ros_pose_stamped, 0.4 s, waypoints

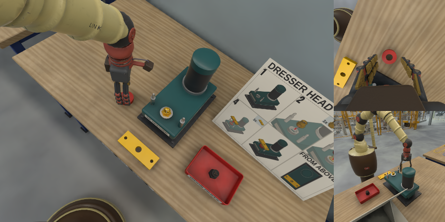R 582 342 921, 0 0 -100, 65 76 0, 75. Camera 424 10 1514, 36 27 -89, 79 -60 13
pose: {position: {x: 0.5823, y: 0.3423, z: 0.9206}, orientation: {x: 0.344, y: 0.939, z: 0.000, w: 0.001}}
gripper: {position: 0.0753}

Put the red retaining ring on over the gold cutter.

pose: {position: {x: 0.5828, y: 0.3422, z: 0.8836}, orientation: {x: 0.344, y: 0.939, z: 0.003, w: 0.001}}
gripper: {position: 0.0693}
